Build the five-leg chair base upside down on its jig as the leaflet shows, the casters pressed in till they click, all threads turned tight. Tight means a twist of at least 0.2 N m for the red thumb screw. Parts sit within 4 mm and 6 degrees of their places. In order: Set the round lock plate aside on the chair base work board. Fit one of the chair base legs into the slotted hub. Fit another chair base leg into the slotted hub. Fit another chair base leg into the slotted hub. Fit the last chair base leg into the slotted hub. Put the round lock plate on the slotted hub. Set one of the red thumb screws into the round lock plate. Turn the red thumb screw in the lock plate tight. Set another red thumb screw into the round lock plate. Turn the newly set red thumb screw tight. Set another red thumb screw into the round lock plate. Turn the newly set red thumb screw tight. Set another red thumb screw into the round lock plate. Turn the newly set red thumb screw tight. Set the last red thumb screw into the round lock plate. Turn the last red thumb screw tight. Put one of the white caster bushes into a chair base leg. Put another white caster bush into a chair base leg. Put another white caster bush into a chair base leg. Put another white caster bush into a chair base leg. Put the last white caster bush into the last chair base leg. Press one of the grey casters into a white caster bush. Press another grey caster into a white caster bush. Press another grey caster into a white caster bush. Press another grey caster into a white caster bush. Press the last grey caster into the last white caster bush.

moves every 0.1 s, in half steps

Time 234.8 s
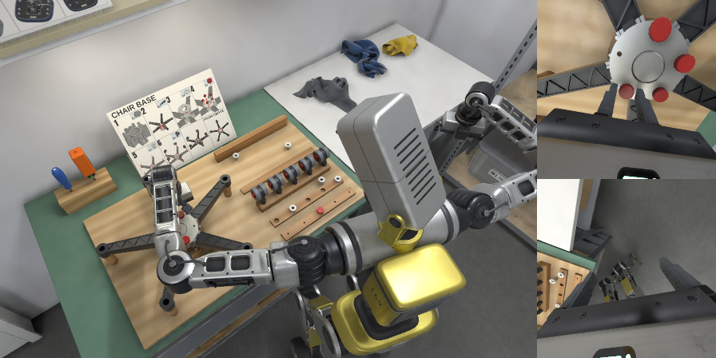C554 R645720435500600500595500470110e696692391 L426755395500600500414500450032e446700325

L500500500500456500500
L500500500500426500500
L500502500500400500500
L500500500500388500500
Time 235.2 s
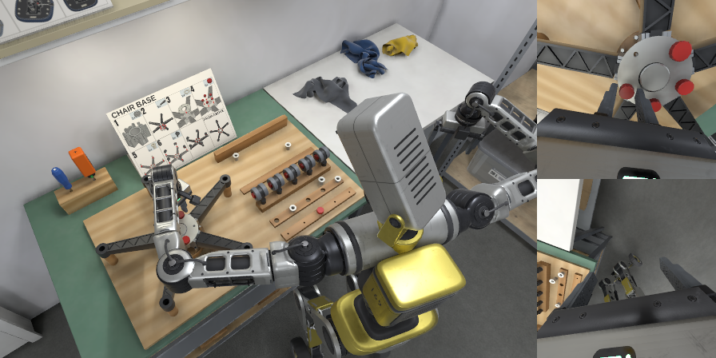C554 R645720435500600500595500470110e696692391 L426755395500600500451500413032e446699325

L502500500500384498500
L500500500500382498500
L500500500500382500500
L500500500500384500500
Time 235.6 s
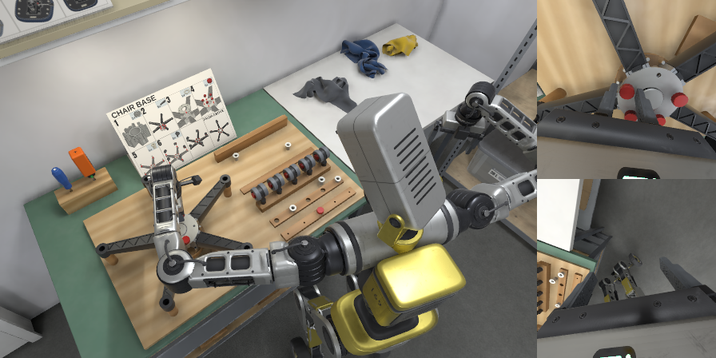C554 R645720435500600500595500470110e696692391 L426755395500600500537500407032e446700325

L500500500500384500500
L500500500500382500500
L500500500500382500500
L500500500500382500500e498492502
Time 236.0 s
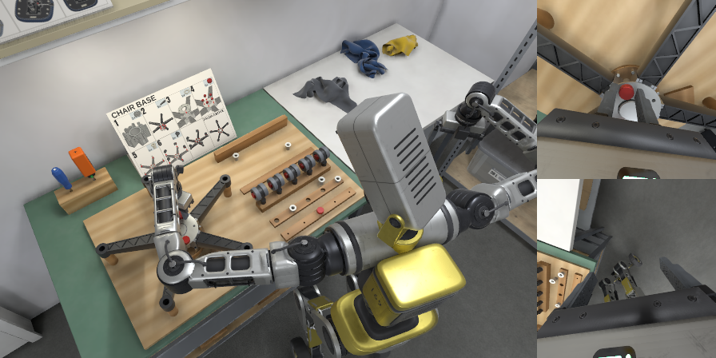C554 R645720435500600500595500470110e696692391 L426755395500600500596500471032e446700325

L500500500500384498500
L500498500500384498500
L500500498500382500500
L500500500500382500500
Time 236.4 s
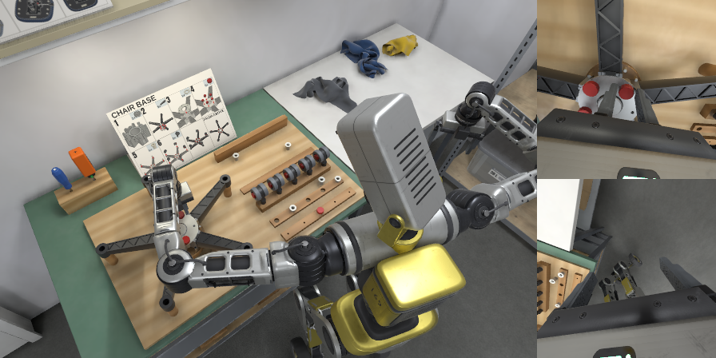C554 R645720435500600500595500470110e696692391 L426755395500600500583500556032e446699325

L500500500500382500500
L500500500500384500500
L500500500500384500500
L500502500500398498500
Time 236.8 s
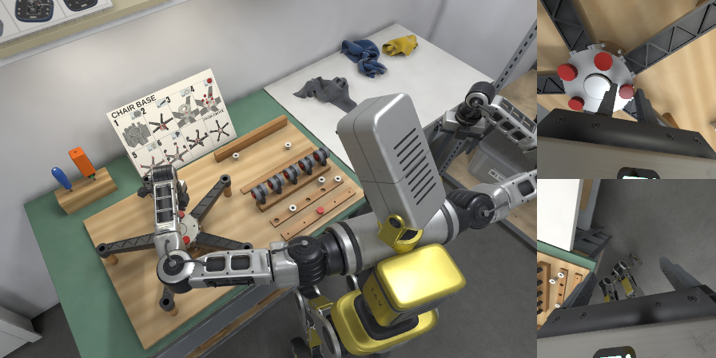C554 R645720435500600500595500470110e696692391 L426755395500600500508500600032e446700325

L500500500500428500500
L500500500500458500468
L500500500500482500500
hold
